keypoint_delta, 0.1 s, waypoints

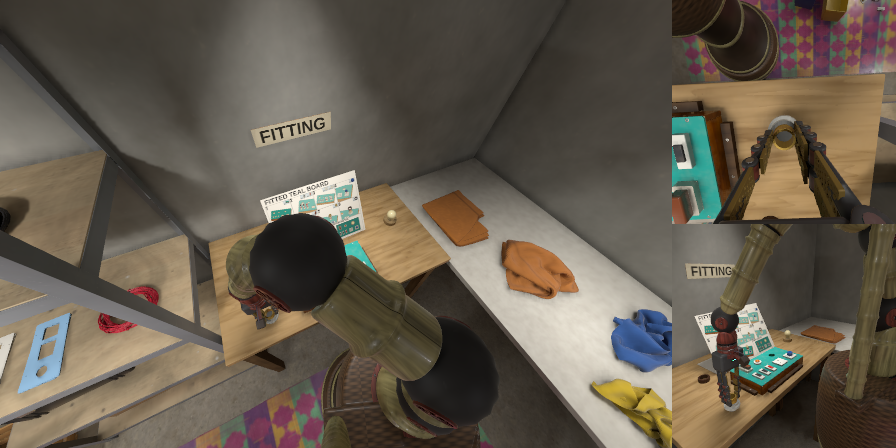R -245 857 228, 0 100 0, -91 -1 -41, 33. Base. Camera 913, 0 80 60, 100 0 0

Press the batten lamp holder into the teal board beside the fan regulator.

R500500499489500497510501507 B500501500
